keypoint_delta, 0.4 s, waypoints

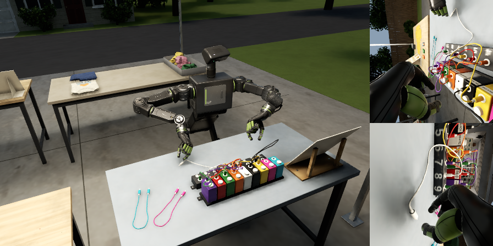R -53 885 1179, -43 71 -56, 80 0 -61, 12, tips 15 28 124, 15 66 125, 7 43 74, -10 40 66, -22 39 59. L 332 696 1068, -6 70 -71, 100 0 -8, 13, tips 15 -27 124, 16 -66 126, 7 -44 74, -10 -40 66, -21 -39 59. Base. Camera 935, -2 49 87, 100 4 0

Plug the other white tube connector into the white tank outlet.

R504549502487480489494480484t500500500i499500500m500500500l500500500 L500500500505500500496499501t500499500i500500500m500500500r500500500l500500500 B500500500
